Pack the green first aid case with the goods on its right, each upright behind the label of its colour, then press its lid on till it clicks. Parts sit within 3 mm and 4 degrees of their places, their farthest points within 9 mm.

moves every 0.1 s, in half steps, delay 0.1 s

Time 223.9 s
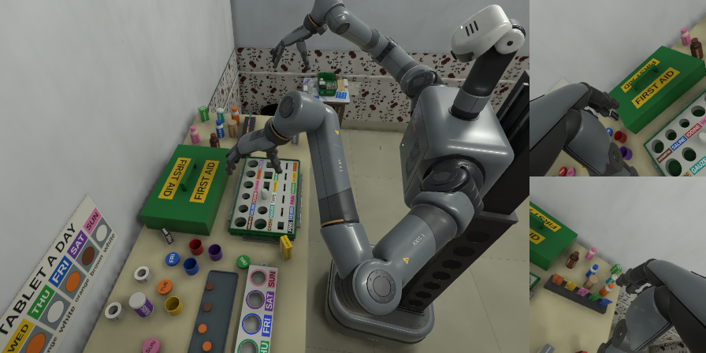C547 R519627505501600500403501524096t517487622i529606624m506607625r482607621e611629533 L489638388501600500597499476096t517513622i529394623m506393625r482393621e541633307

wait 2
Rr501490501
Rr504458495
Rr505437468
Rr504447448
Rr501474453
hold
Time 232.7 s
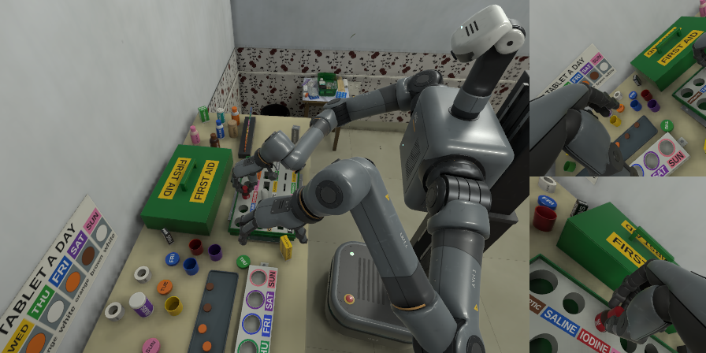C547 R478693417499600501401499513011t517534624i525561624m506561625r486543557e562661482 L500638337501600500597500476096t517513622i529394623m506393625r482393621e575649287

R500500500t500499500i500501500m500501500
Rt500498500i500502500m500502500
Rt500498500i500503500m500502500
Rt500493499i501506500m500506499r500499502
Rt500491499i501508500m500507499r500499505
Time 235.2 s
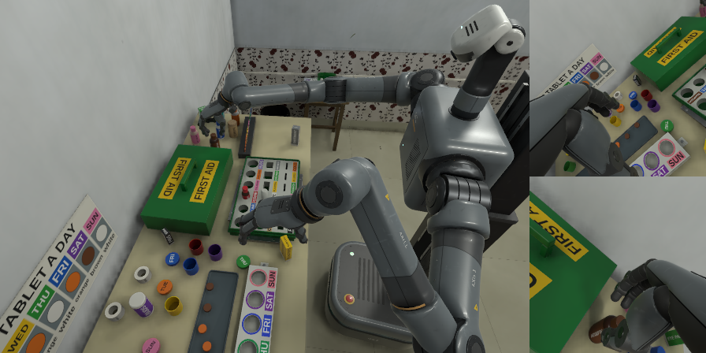C547 R445680479500600499400500508039t517519623i526574625m506575624r487540567e558643491 L500638337501600500597500476096t517513622i529394623m506393625r482393621e575649287

R485514527500500500500
R494510512
R498502502
R500500500
hold
R500502500t500504500i500498500m500498500
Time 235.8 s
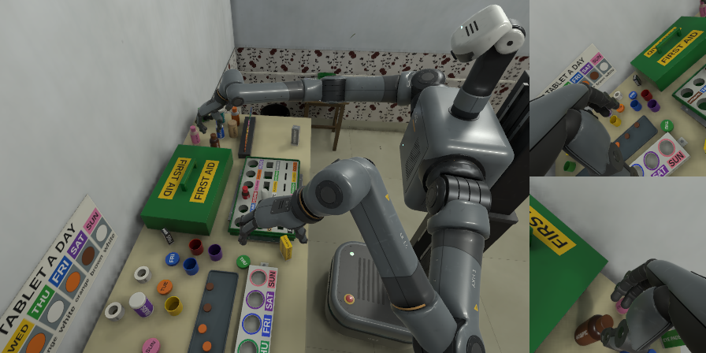C547 R442682485500600499400500507039t517519623i526574625m506575624r487540567e556640486 L500638337501600500597499476096t517513622i529394623m506393625r482393621e575649287

R500514500t500506500i500496500m500495500
R502528500i500496500
R502534502t500504500i500495500m500495500
R500528502t500504500i500496500m500495500
R500518500i500496500
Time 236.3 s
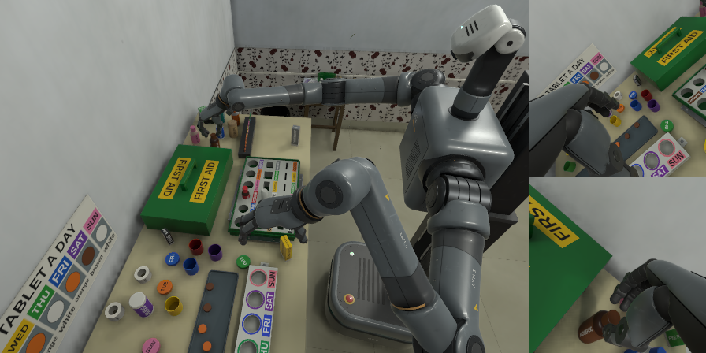C547 R442687485500600499400500508027t517525623i526569625m506569624r487540567e556642486 L500638337501600500597499476096t517513622i529394623m506393625r482393621e575649287

Rt500504500i500496500m500495500
Rt500504500i500496500m500495500
Rt500504500i500495500
Rt500504500i500495500m500495500
Rt500499500i500495500m500501500
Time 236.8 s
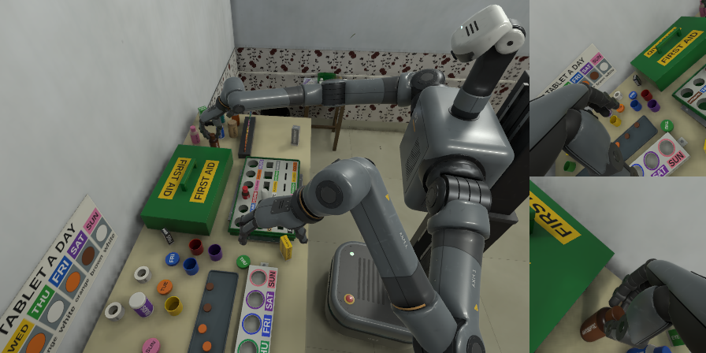C547 R442689485500600499400500508017t517530624i525564625m506563625r487540567e556643486 L500638337501600500597500476096t517513622i529394623m506393625r482393621e575649287

Rt501503499i500499499m500499499
Rt501508498i500499499m500498499r500500498
R500496500t501510498i500499499m500497499r500500497
R500478500t501507498
R500454500t500506498i500497499r500500497
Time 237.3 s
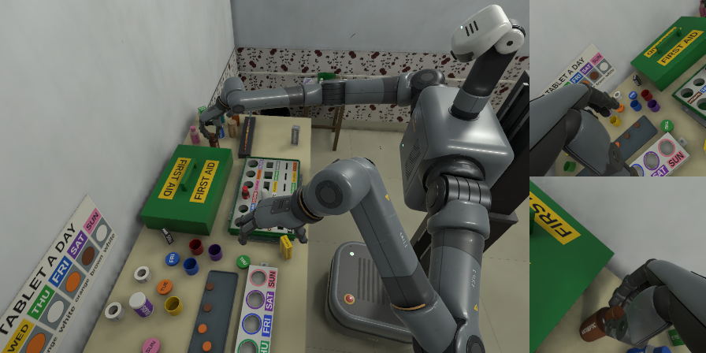C547 R442688485500600499400500508015t517531623i525563625m506562625r487540564e556643486 L500638337501600500597499476096t517513622i529394623m506393625r482393621e575649287

R500426500i500496499m500496498r500500497e498464512
R502408494500498500500t500507498
R511412468500494500500t501508498r500500497
R522434439500488500500t501510498i500496499m500496499
R529462415500482500500r500501497
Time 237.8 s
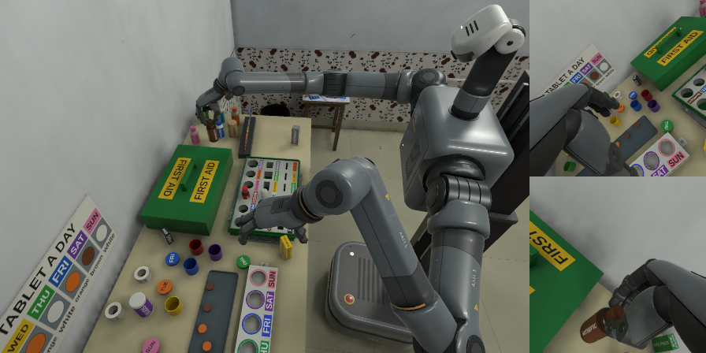C547 R443668480500600499400500504015t517531623i525562624m506562624r487540560e556636489 L500638337501600500597499476096t517513622i529394623m506393625r482393621e575649287

R533488403500480498500
R536498397500480498500i500495499m500495498r500501498
R536500397500480500500
R536500399500480500500
R536500397500480500500r500501499e496506490
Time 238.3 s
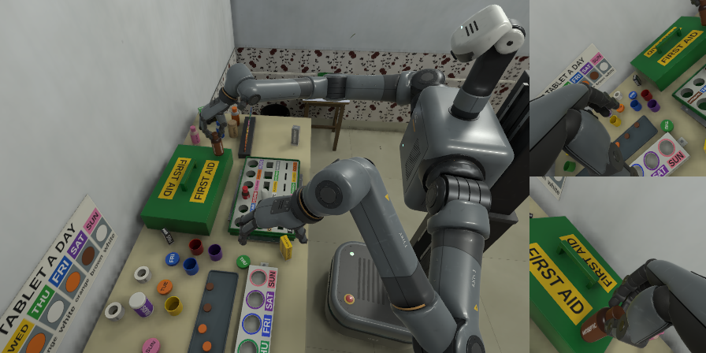C547 R451665456500600500401500488015t517532623i525563625m506562624r487541558e557640491 L500638337501600500597499476096t517513622i529394623m506393625r482393621e575649287

R536500397498480498500
R536500397498480498500
R536500399500480500500
R536500399500478500500
R536498397500478500500
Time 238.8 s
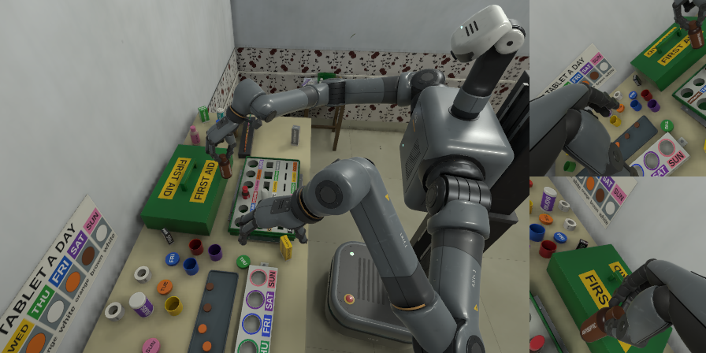C547 R462665425500600500406500467015t517531623i525563625m506562624r486542557e556642485 L500638337501600500597499476096t517513622i529394623m506393625r482393621e575649287

R536498397500480500500
R534500399498480500500
R533504403498480500500
R529510419500484500500
R522518439500488500500
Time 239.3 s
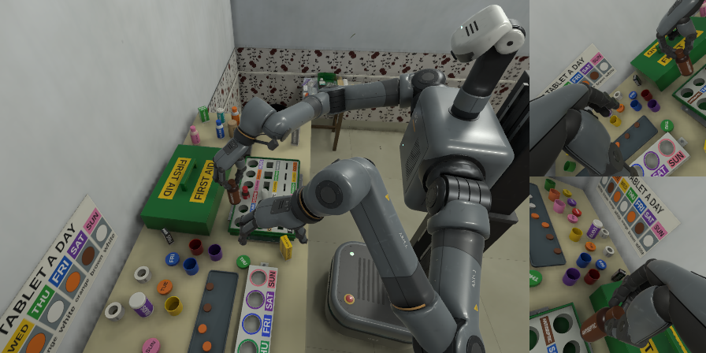C547 R472666397500600499414500449015t517531623i525563625m506562624r486542557e553643474 L500638337501600500597499476096t517513622i529394623m506393625r482393621e575649287

R513532462500492500500
R507544480e504514496
R502546494
R500540500498500500500
R502524500
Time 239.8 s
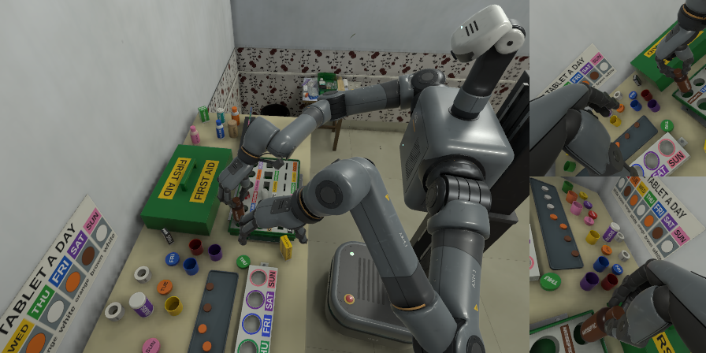C547 R474675390500600500416500445015t517531623i525563625m506562624r486542557e553646470 L500638337501600500597499476096t517513622i529394623m506393625r482393621e575649287

hold
hold
hold
R502506502498500504500
R504514502498500508500
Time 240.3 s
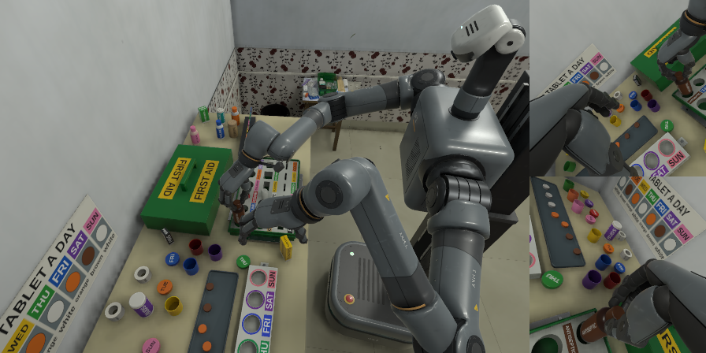C547 R474678390500600499416499445015t517531623i525563625m506562624r486542557e553648470 L500638337501600500597499476096t517513622i529394623m506393625r482393621e575649287

R504518502
R502518502
R502520500
R502524500
R500526500
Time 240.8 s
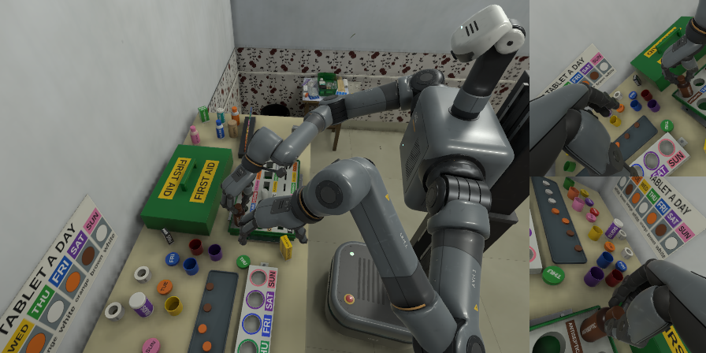C547 R475683390497600498416496445015t517531623i525563625m506562624r486542557e555652472 L500638337501600500597499476096t517513622i529394623m506393625r482393621e575649287

R500524502
R500514502
hold
hold
R500500500t500506498i500496499m500496498
R500502500t500502500i500499500m500499500
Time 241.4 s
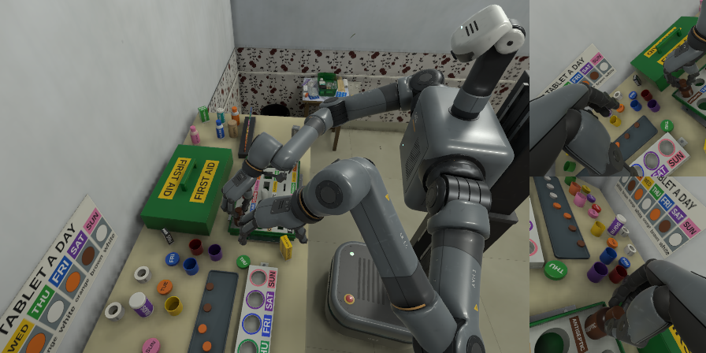C547 R475687390497600498416496445015t517531623i525563625m506562624r486542557e556654472 L500638337501600500597500476096t517513622i529394623m506393625r482393621e575649287

Rt500499500i500501500m500501500
Rt500499500i500502500m500502500
Rt500498500i500502500m500502500
Rt500498500i500503500m500503500
Rt500495500i501505500m500506500r500499502
Rt500493500i501507500m500507500r500499505
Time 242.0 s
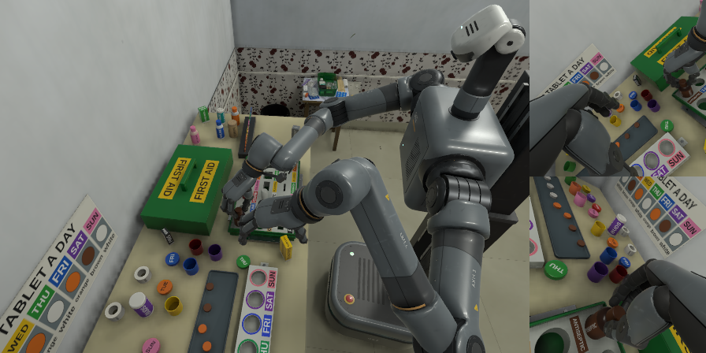C547 R475688390497600498416496445019t516529624i525565625m506564624r486542557e556654472 L500638337501600500597500476096t517513622i529394623m506393625r482393621e575649287

Rr500499505
Ri500503500r500499506
R500496500r500499505
R500478500r500499504
R502458506t501505500i500496500m500497500r500500503
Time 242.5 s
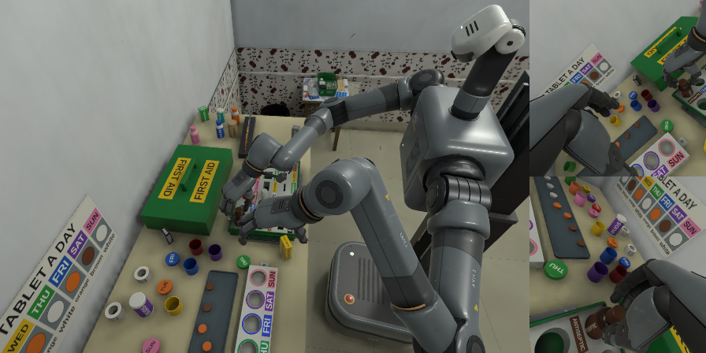C547 R475688390497600498416496445033t516522624i526572625m506572625r487541564e556654472 L500638337501600500597499476096t517513622i529394623m506393625r482393621e575649287

R503454538500504502500i499494500m500495500
R501462574498508504500m500495500
R502478598498512504500t500503499i500498499m500498499
R504492608500514504500t500501500i500499500m500499500e529508577
R504500608500514504500
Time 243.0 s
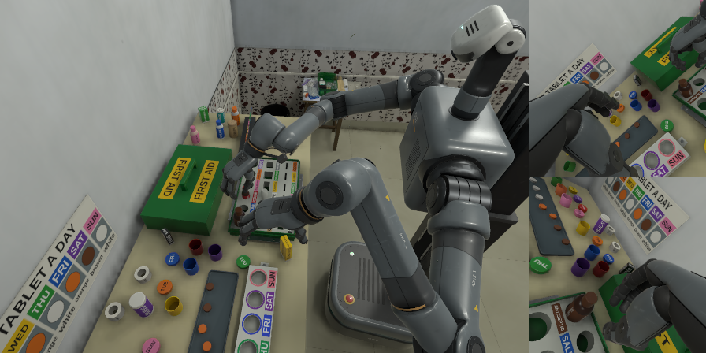C547 R475678401494600497414494449023t517527624i525566625m506567625r487540567e558654483 L500638337501600500597500476096t517513622i529394623m506393625r482393621e575649287

R502500606498512504500
R502500608498512504500
R504500608500514504500
R504500608500514504500
R502500606498512504500
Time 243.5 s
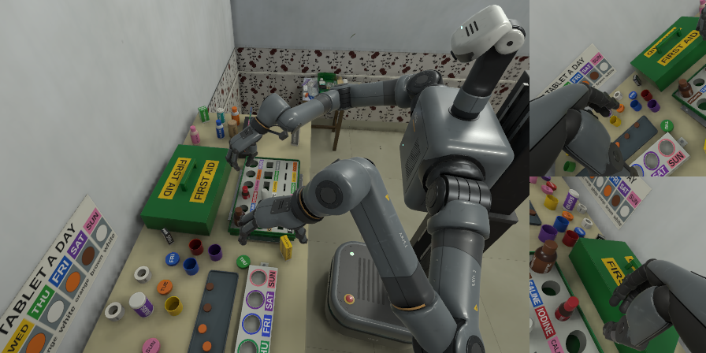C547 R476678434489599497408489462022t517528624i525566625m506567625r487541567e570657502 L500638337501600500597500476096t517513622i529394623m506393625r482393621e575649287

R502500608498512504500
R504500610500514504500
R504500610500514504500e546490544
R502500606500512504500e547488540
R502500608498514504500e545488536
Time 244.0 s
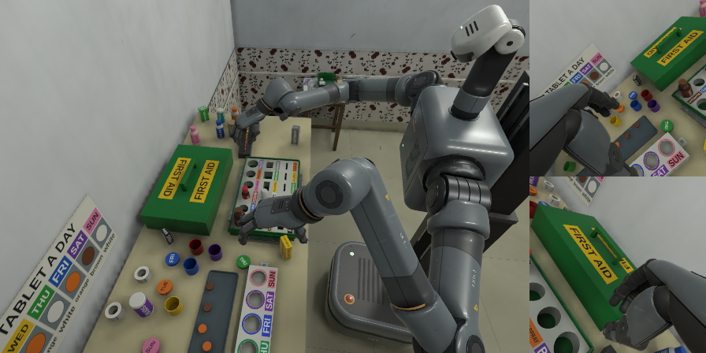C547 R477678464485599497405484474022t517528624i525566625m506566625r487541567e583657515 L500638337501600500597500476096t517513622i529394623m506393625r482393621e575649287

R502502606498514504500e543492530
R502500608500514506500
R504500608500514506500
R504500608500512504500
R504500608498512504500
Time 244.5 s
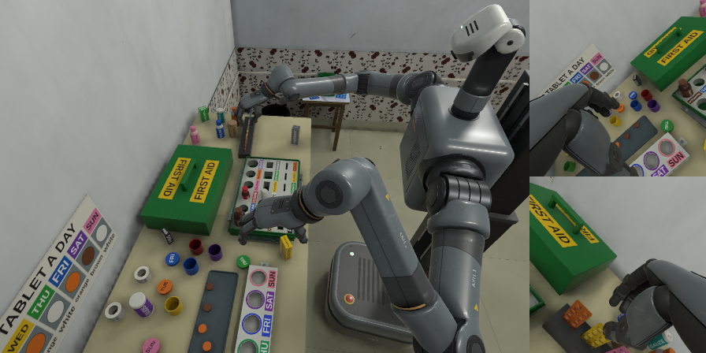C547 R477678494480598498403479487022t517528624i525566625m506566625r487541567e595654523 L500638337501600500597500476096t517513622i529394623m506393625r482393621e575649287

R502500608498514504500
R502500606500514504500
R503500596500512504500
R503504578500510504500
R502510554500508504500
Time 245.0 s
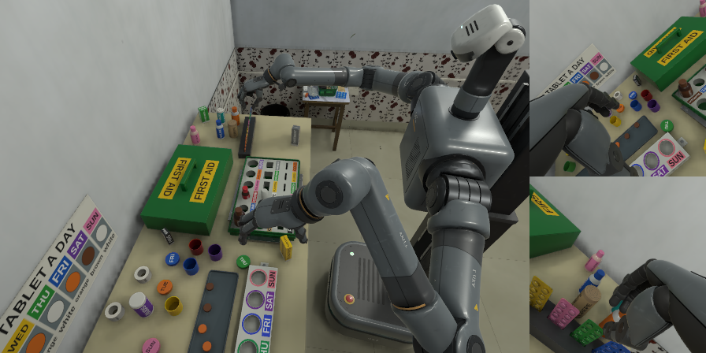C547 R478678523476597499403476498022t517528624i525566625m506566625r487541567e602651527 L500638337501600500597500476096t517513622i529394623m506393625r482393621e575649287

R501516534
R499514514500502500500
hold
hold
hold
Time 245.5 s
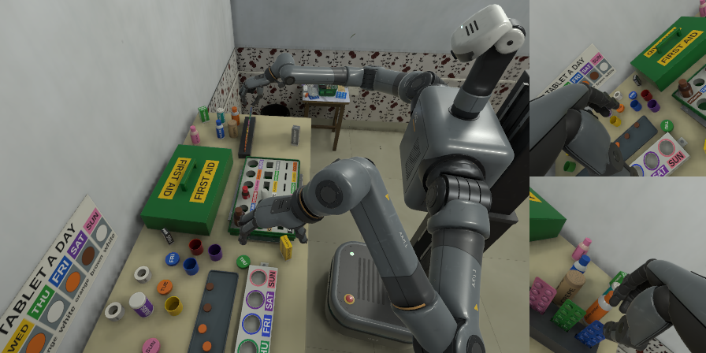C547 R478681531474597500403474502022t517528624i525566625m506566625r487541567e603652527 L500638337501600500597499476096t517513622i529394623m506393625r482393621e575649287

R504512500
R506526500t500503500i500496500m500497500
R504534500t500505500i499494500m500495500
R500534500i499494500m500495500
R500532500t500505500i499494500m500495500
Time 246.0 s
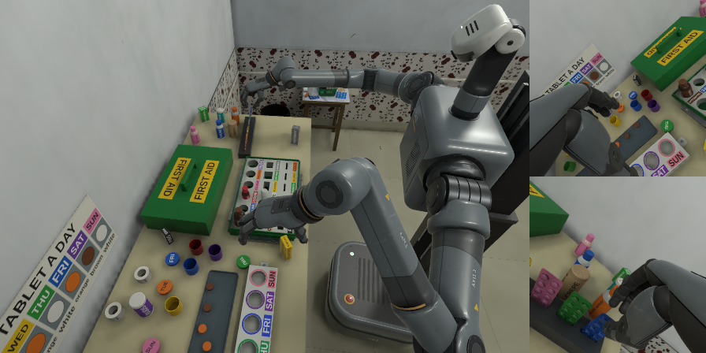C547 R479686531474597500403474502017t517530624i525563625m506564625r487541567e604654526 L500638337501600500597500476096t517513622i529394623m506393625r482393621e575649287

R500528500t500504500i499494500m500495500
R500516498t500504500i499493500m500495500
R500504500t500504500i499494499m500495500
R500500500t500505500m500495500
Rt500505500i500498499m500495500
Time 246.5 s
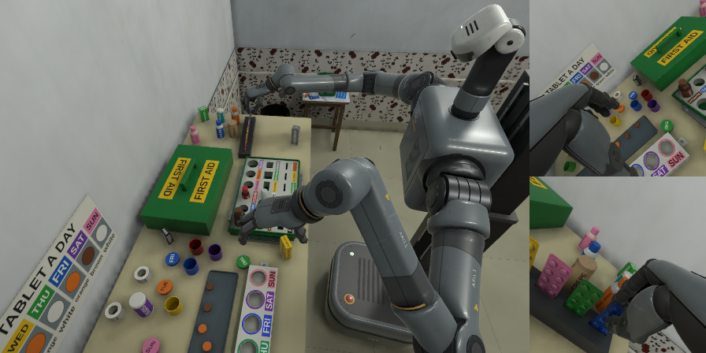C547 R479692531474597500403474502004t517535624i524555625m506557625r487541567e604656526 L500638337501600500597499476096t517513622i529394623m506393625r482393621e575649287

Rt500502499i500498499m500499499
Rt501505498i500495499m500499499r500500499
Rt501508497i499493498m500497498r500500497
Rt501509497m500496498
R500496500t501510497i499492497m500496498r500500497
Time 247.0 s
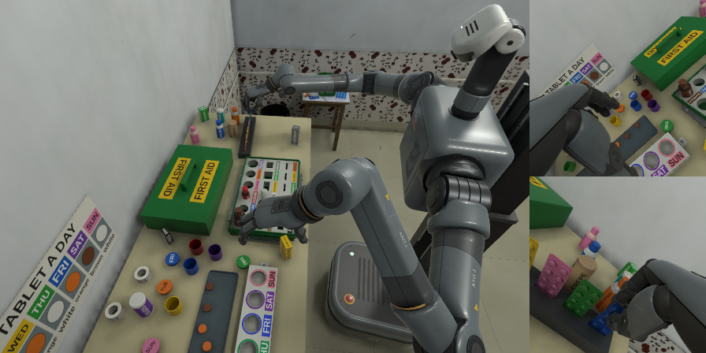C547 R479692531474597500403474502000t517539623i524553625m506553624r487541565e604656526 L500638337501600500597499476096t517513622i529394623m506393625r482393621e575649287

R502480500r500500497
R506458500r500500497e506476512
R510430498r500500497
R512412496
R514404493t502509497r500500497
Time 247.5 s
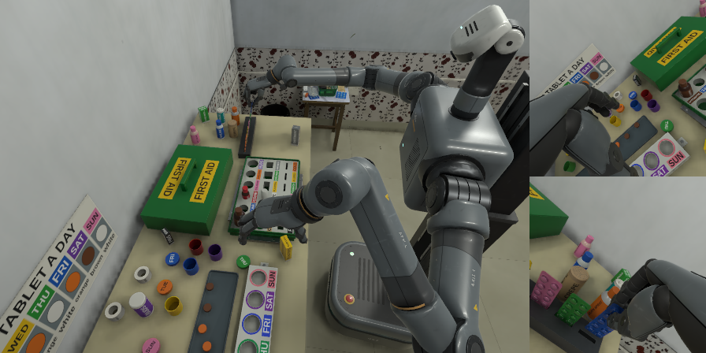C547 R480683531474597500403474502000t516539623i524552625m506553624r487541561e605652528 L500638337501600500597499476096t517513622i529394623m506393625r482393621e575649287

R517410483
R518434453498500498500
R521464423496500498500r500501498
R521492405496500496500
R522506403496500496500
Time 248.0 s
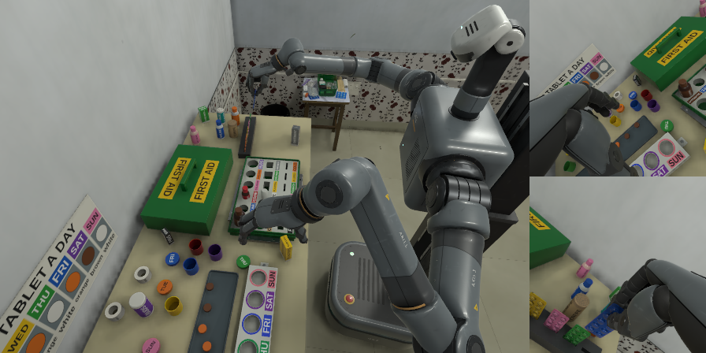C547 R485663521475597499403475503000t517539623i524552625m506553624r487541558e607645530 L500638337501600500597499476096t517513622i529394623m506393625r482393621e575649287

R520512401494498496500r500502499
R520514401
R520512401496500498500
R522512401494500496500e482516489
R520510401e476516487
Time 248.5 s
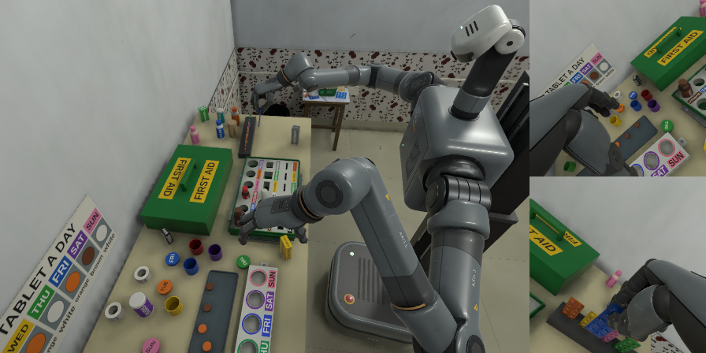C547 R491666491478597495402478504000t517539623i524552625m506553624r486543556e605650528 L500638337501600500597499476096t517513622i529394623m506393625r482393621e575649287

R520512399496500498500e471520483
R520512401494500496500
R520512403494498496500
R522512401496498496500
R522512401496500498500
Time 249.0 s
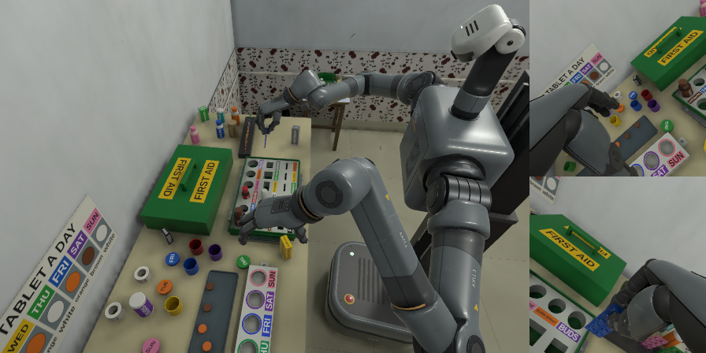C547 R496669466481598491402481504000t517539623i524552625m506553624r486543556e597656523 L500638337501600500597499476096t517513622i529394623m506393625r482393621e575649287

R520512401496500498500
R520512401496500496500t503509497i499492497m500498499
R522512401494500496500
R522512403e454514454
R520510401496500498500
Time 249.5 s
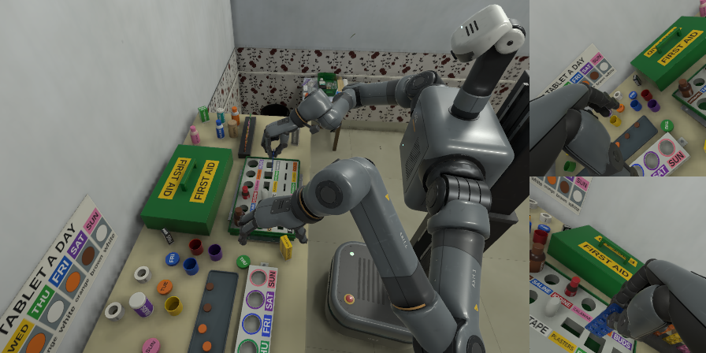C547 R503672436484598487401485505000t517539623i524552625m506553624r486543556e584662512 L500638337501600500597499476096t517513622i529394623m506393625r482393621e575649287

R520510403494500496500
R522512403
R519514409496500498500
R517514423496500498500
R512516442e479504463
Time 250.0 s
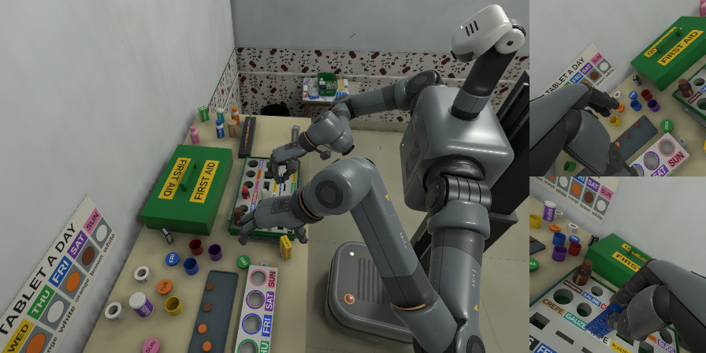C547 R508676409486598483401487506000t517539623i524552625m506553624r486543556e572666496 L500638337501600500597499476096t517513622i529394623m506393625r482393621e575649287

R507522464498498500500
R503528484
R502518494498500500500
hold
R500500500
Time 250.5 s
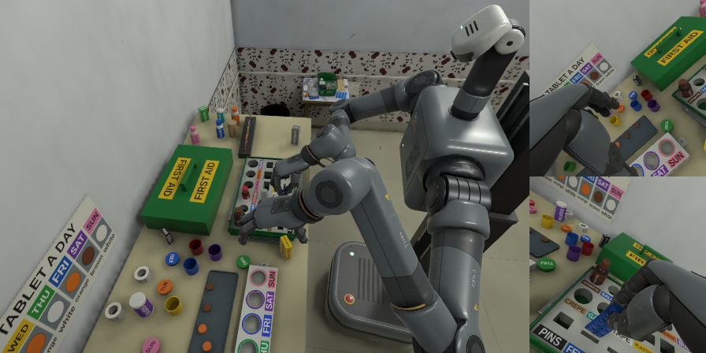C547 R509681402487597482401488506000t517539623i524552625m506553624r486543556e570668491 L500638337501600500597499476096t517513622i529394623m506393625r482393621e575649287

hold
hold
R498504502498500498500
R498508502496498496500
R498508502496498494500
R498508502496498494500
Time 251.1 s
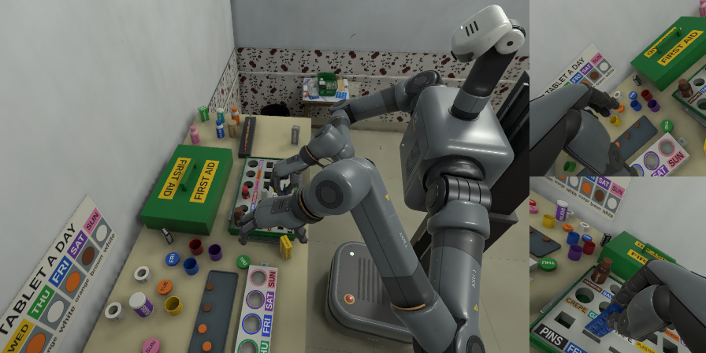C547 R509682402488597480401489505000t517539623i524552625m506553624r486543556e571669491 L500638337501600500597500476096t517513622i529394623m506393625r482393621e575649287

R498510502
R500512502
R500508504
R500502508t502509497i499491497m500499500
R498500508
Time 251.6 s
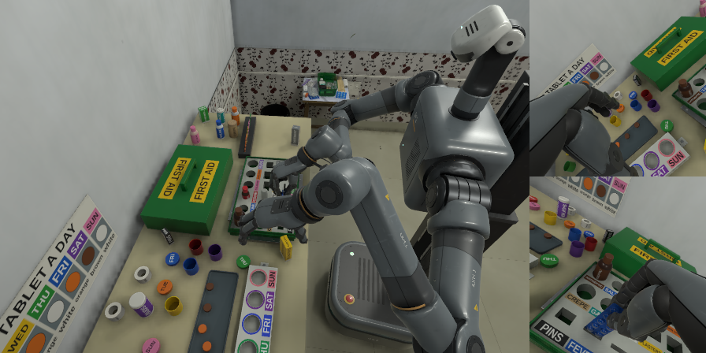C547 R509684403491597479400492504000t517539623i524552625m506553624r486543556e572670492 L500638337501600500597500476096t517513622i529394623m506393625r482393621e575649287

R496502506
R496504502
R498504498502500500500
R498506494506502500500
R498508492508504500500
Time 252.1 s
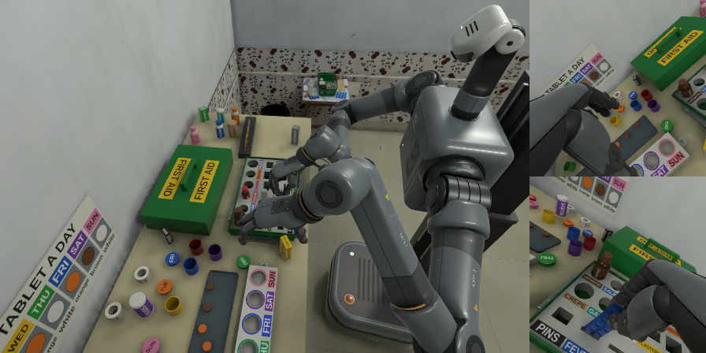C547 R508685404491597479400492504000t517539623i524552625m506553625r486543556e572670492 L500638337501600500597500476096t517513622i529394623m506393625r482393621e575649287

R500508492508506498500
R500506492508506498500
R500508492508504500500
R502508492508502500500
R502508494508502498500
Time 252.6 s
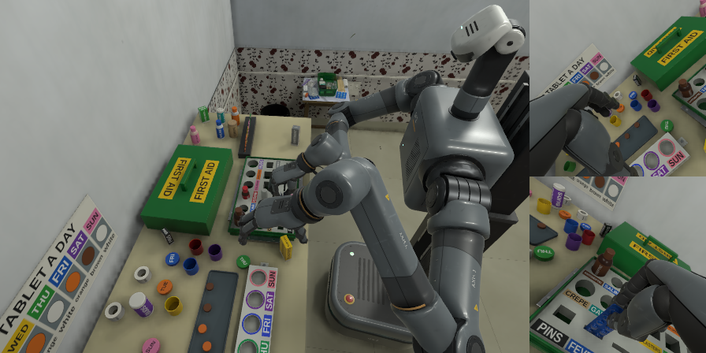C547 R508687402491599488401492508000t517539623i524551625m506553624r486543556e569669488 L500638337501600500597500476096t517513622i529394623m506393625r482393621e575649287

R500510494508500498500
R500510492506500496500
R502508492506500494500
R502508494506500492500
R502508498504500494500
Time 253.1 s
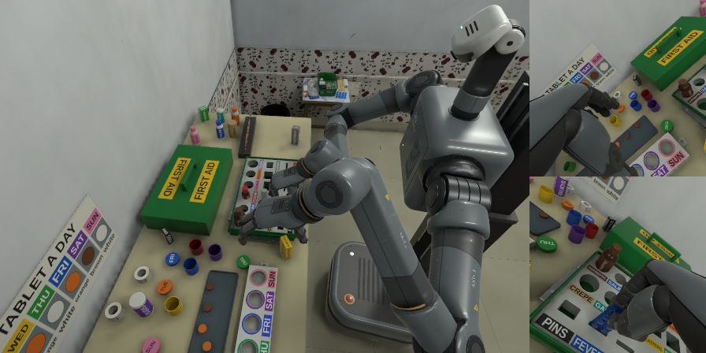C547 R508690400495600495400495508000t517539623i524552625m506553625r486543556e567668484 L500638337501600500597499476096t517513622i529394623m506393625r482393621e575649287

R500506500500500496500
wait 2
Rt502508497i499492497
Rt501504499i500497499m500499500
Rt500499500i500501500m500501500
hold
Rt500498500i500502500m500502500
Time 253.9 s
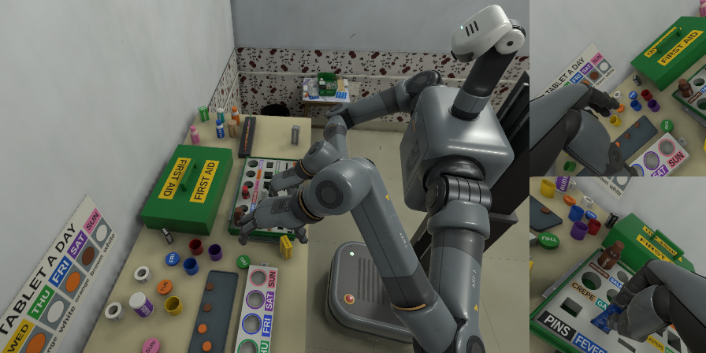C547 R508691400497600495400498508000t517538623i524552625m506553625r486543556e566668483 L500638337501600500597500476096t517513622i529394623m506393625r482393621e575649287

R500500500t500498500i500502500m500503500
Rt500496500i501505500m500504500
Rt500492500i501512500m500508500r500498504
Rt500494500i501510500r500499505
Rt500497500i501505499r500499505
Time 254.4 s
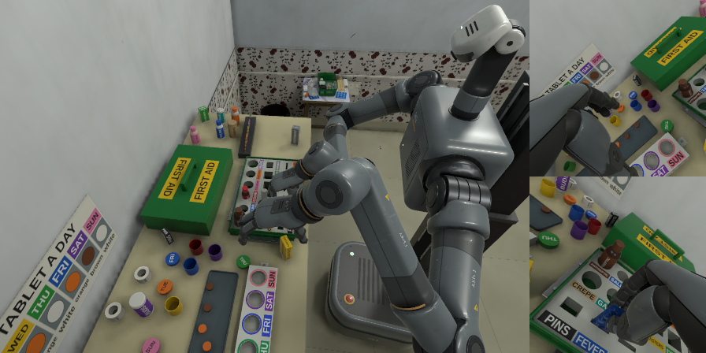C547 R508691400497600495400498508008t517534623i524558625m506558624r486543557e566668483 L500638337501600500597499476096t517513622i529394623m506393625r482393621e575649287

Rr500499506
Rr500499505
Rr500499504
Rr500499502
hold
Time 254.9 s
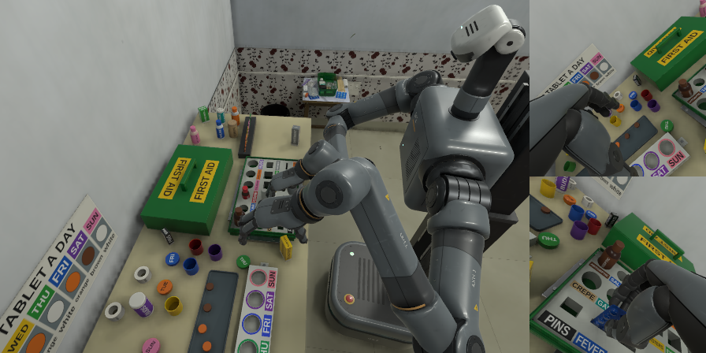C547 R508691400497600495400498508016t516531623i525563624m506563625r487541565e566668483 L500638337501600500597500476096t517513622i529394623m506393625r482393621e575649287

Rr500500501
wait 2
R500480500e492488502
R500458504t500497500i500503500m500503500
R493446526
R486446552500500502500
R477462579502498506500
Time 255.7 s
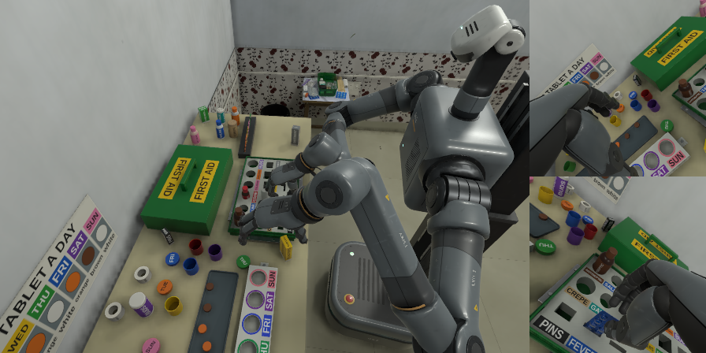C547 R508685401497600495400498508018t516530623i525564624m506564625r487540567e565665484 L500638337501600500597499476096t517513622i529394623m506393625r482393621e575649287

R473484595502498506500
R472496601502498506500e539492573
R472500599502498506500e542490568
R470500601502500506500e546490564
R470500599502500506500
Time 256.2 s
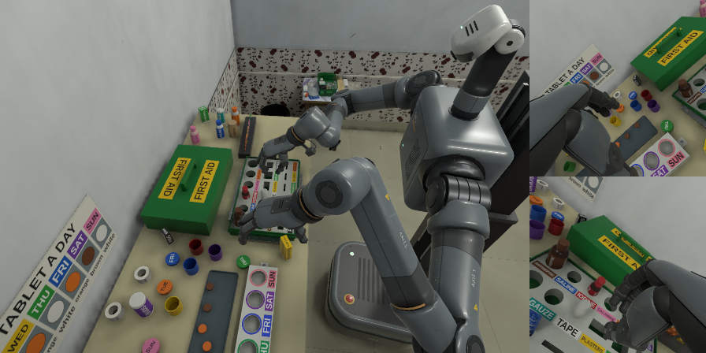C547 R500678427492600496401492507022t516528623i525566624m506566625r487540567e573663501 L500638337501600500597500476096t517513622i529394623m506393625r482393621e575649287

R470500599502498506500
R470500601502498506500
R472500601502500506500
R472500599502500506500
R470500599502498508500e541478537
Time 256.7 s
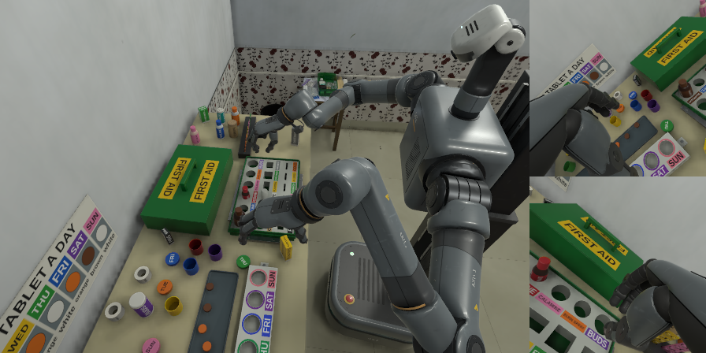C547 R492679455486599498401486505022t516528623i525566624m506566625r487540567e586660515 L500638337501600500597500476096t517513622i529394623m506393625r482393621e575649287

R470500601502498508500e539478533
R472500601502500506500
R470500599502500506500
R470500601502498506500
R472500599502498508500
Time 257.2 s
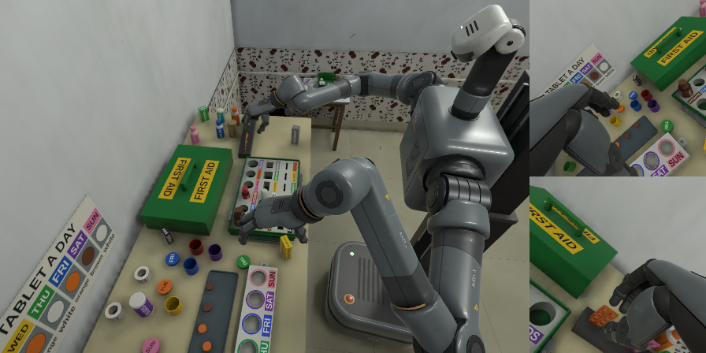C547 R484679482480598499402480504022t516528623i525566624m506566625r487540567e596655523 L500638337501600500597500476096t517513622i529394623m506393625r482393621e575649287

R475500589502500506500
R479504575502500504500
R484508553502500504500
R491512534
R496508514
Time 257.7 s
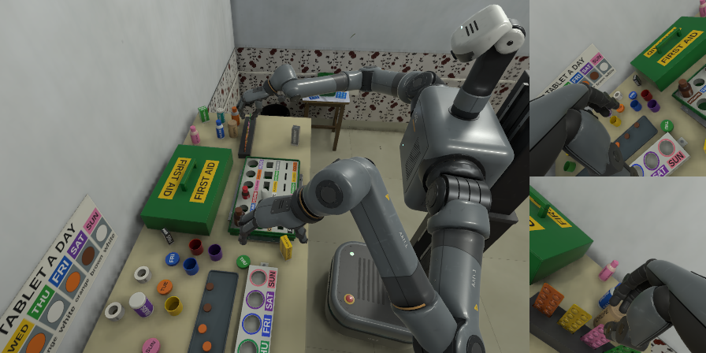C547 R477680504476597500403476503022t516528623i525566624m506566625r487540567e599652526 L500638337501600500597500476096t517513622i529394623m506393625r482393621e575649287

hold
hold
hold
hold
R504514500
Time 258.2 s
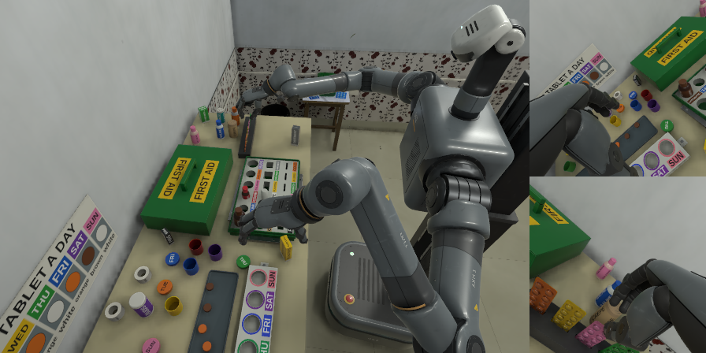C547 R477681506475597500403475503022t516528623i525566624m506566625r487540567e599653526 L500638337501600500597500476096t517513622i529394623m506393625r482393621e575649287

R508526498t500503500i500498500m500497500
R506534498t500505500i500496500m500495500
R502534500m500495500
R500534500t500504500i500496500m500495500e504508498
R500528502t500504500i500496500m500495500
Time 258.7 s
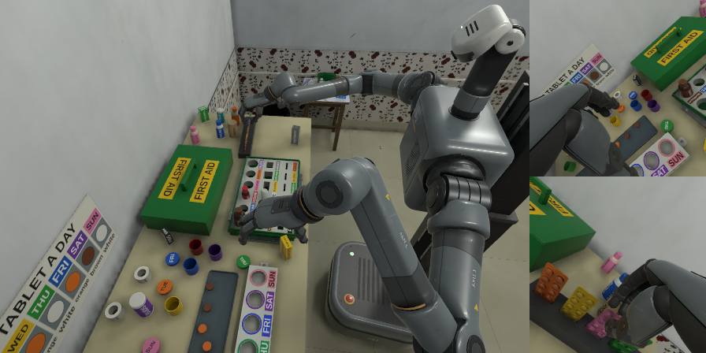C547 R478688506475597500403475503014t516532623i525562624m506561625r487540567e601655525 L500638337501600500597500476096t517513622i529394623m506393625r482393621e575649287

R500516502i500496500m500495500
Rt500504500i500496500m500495500
Rt500504500i500496500m500495500
Rt500504500i500496500m500495500
Rt500504500i500496500m500499499
